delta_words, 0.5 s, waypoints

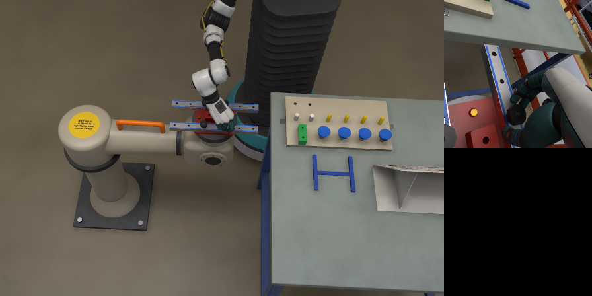R 45 1614 973, -1 100 0, 70 1 -71, 33, tips 15 23 125, 24 71 125, 6 71 125, -10 40 66, -22 39 60. Base. Camera 2524, 2 88 47, 100 -2 0

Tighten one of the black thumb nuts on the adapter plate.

R left 1 up 1 near 3 ccw 52 tipright 1 open 1t500499500i500500500m500500500r500500500l500500500 B500500500
